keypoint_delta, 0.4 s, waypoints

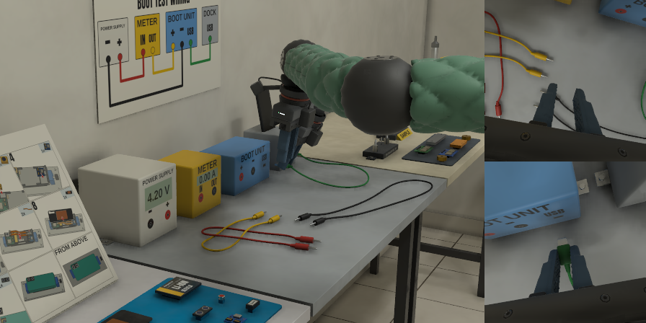R 110 535 1885, -40 90 15, 48 7 87, 16. L 97 454 1669, -13 98 11, 48 -4 87, 24. Base. Camera 1349, 0 27 96, 100 -1 0

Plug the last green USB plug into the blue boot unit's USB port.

R479508503514502527499497500 L503499498497502497493499489 B500500500
